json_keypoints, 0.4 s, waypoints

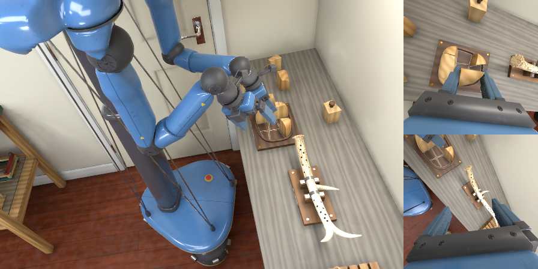R 414 -150 333, 47 10 -88, 88 -15 46, 94. L 446 89 154, 47 1 -88, 27 -95 13, 47. Base. Camera 480 -820 1130, -23 60 -77, 97 15 -17
{"right": {"points": [356.7, -161.9, 437.9, 363.6, -141.4, 306.8, 463.5, -158.7, 358.9]}, "left": {"points": [389.7, 87.7, 260.2, 454.7, 57.3, 158.4, 436.3, 121.6, 149.7]}, "base": [0.0, 0.0, 0.000]}

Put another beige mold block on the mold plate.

{"right": {"points": [357.2, -162.1, 437.9, 363.8, -141.5, 306.8, 463.8, -158.8, 358.7]}, "left": {"points": [372.8, 36.1, 203.5, 430.9, 12.8, 96.6, 419.3, 73.1, 94.8]}, "base": [0.0, -0.1, 0.000]}
